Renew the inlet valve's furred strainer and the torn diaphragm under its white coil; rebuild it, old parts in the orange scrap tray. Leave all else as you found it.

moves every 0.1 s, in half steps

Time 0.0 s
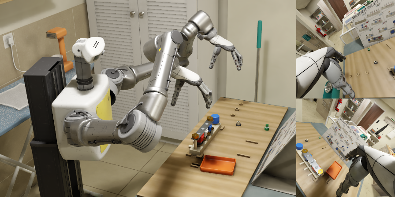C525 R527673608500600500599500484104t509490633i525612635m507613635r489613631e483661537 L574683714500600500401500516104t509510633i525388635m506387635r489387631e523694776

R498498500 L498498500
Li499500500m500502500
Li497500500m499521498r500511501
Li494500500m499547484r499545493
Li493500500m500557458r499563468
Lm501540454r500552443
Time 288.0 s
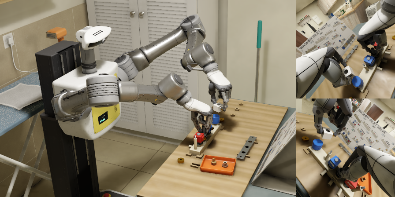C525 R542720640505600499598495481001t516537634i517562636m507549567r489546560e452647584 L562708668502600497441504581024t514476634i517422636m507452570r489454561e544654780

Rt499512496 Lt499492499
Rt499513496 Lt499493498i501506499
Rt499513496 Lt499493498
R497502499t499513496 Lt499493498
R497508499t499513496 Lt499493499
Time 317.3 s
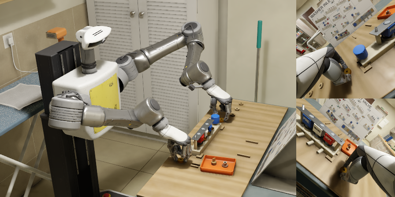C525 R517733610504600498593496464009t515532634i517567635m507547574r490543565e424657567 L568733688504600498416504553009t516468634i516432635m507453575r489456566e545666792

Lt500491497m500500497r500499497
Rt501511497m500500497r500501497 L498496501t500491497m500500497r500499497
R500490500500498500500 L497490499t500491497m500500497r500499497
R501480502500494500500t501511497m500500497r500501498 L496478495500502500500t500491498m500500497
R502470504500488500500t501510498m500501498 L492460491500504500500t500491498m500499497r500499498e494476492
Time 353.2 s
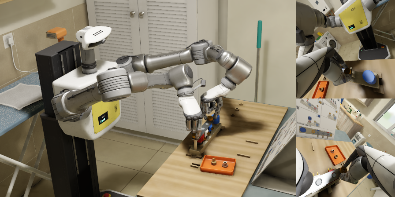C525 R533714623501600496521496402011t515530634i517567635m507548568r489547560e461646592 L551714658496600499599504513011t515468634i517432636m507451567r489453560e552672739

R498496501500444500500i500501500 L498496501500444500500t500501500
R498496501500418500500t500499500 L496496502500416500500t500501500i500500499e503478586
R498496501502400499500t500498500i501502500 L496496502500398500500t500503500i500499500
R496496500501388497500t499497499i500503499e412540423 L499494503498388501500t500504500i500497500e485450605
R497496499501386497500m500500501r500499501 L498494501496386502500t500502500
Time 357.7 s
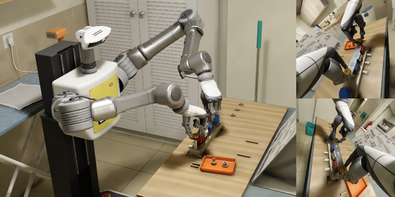C525 R533714623503600502594497535009t516532634i517567635m507549568r489546560e431660568 L551714657501600497473503596009t516467634i516433636m507451567r489454560e541644770

R499498503499584498500t501514496 L503498501498582501500t501486496e527552506
R499498503499584498500t501514496 L503498501498584501500t501486496
R501500502499586498500t501514496 L501500502499586503500t501485496
R499498503497586499500t501513496i502487496 L501498502501586502500t501486496
R499498503497586499500t501513496e566472541 L498498501501586502500t500486496
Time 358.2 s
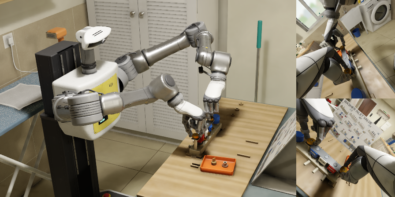C525 R533714623504600500595496468009t516533634i517568635m507548567r489547560e439657572 L551714657500600496539503592009t516467634i516433636m507451567r489453560e549659767

R499498503498586501500t501513496 L498500501502586504500t500486496
R498498501498586501500t501513496 L498500501502588504500t500486496e519550413
R498498501496586502500t501513496 L498500501501588502500t500486496
R498498501496582502500t501514496e571474563 L497498499503582501500t500487496
R498498501496572502500t501514496 L498500501503572501500t500486496i503515495
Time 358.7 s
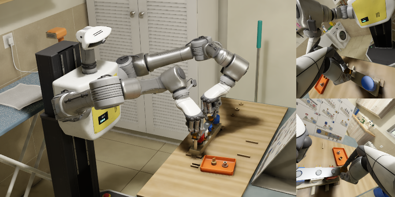C525 R533714623502600497542497409009t516532634i517567635m507548567r489547560e455649585 L551714658497600498594504535009t516467634i516433636m507451567r489453560e553671748

R498498501498558501500t501514496 L496500500503556501500t500487496
R498498501498540501500t501514496e531486537 L496500500503538501500t500487496
R498498501498522501500t501514496 L498498501502524499500t500486496i502515495
R498496501498510501500t501514496 L498498501502512499500t500486496
Rt501514496 Lt500486496
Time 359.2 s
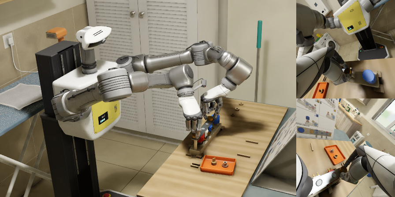C525 R533714623501600497518496402009t516532634i517567635m507548567r489547560e462646592 L551714658496600499599504510009t516468634i517433635m507451567r489453560e552673738

Rt501514496 Lt500486496
R498498501498500501500t501514496 Lt500486496
Rt501514496 Lt500486496
Rt501514496 Lt500486496
Rt501514496 Lt500486496
R497498499t501514496 Lt500486496
Rt501514496 Lt500486496
R499498498t501514496 Lt500486496
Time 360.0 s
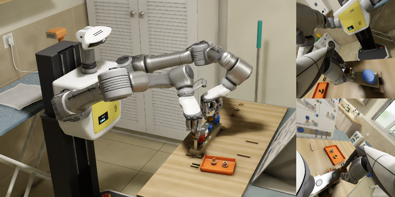C525 R533714623501600496518496402009t516532634i517567635m507548567r489547560e462646593 L551714658496600500599504510010t516468634i517433635m507451567r489453560e552673738

Rt501514496 Lt500486496
Rt501514497 Lt500486496
R497498499t501512497i502490497 Lt500488497i502512496
R497498499500496500500t500505499i500496499 L496498502500496500500t500495499i501505499
R497498499500490500500t500500499i500501500 L498498501500490500500t500501500i500499500e500494504
R497496499500472500500 L498498501500470500500e502488525
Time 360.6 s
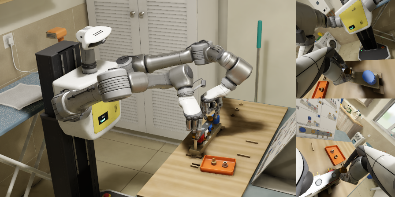C525 R533714623501600496523496403012t515530634i517568635m507548567r489547560e461646592 L551714657496600500599504515012t515469634i517431636m507451567r489453560e552673739

R497496499500448500500t500500499i500501500 L498496501499448498500t500501500
R498496501502420499500i500501500e440518443 L498496501499420498500i499500500
R498496501502398499500t500499500i500503500 L498494501499400498500t500502500i500499500
R496496500502388499500i500502500 L497494503498388501500t499504499i500497499e488456608
R496496500501386497500 L497494503496386500500t499503499i500496499
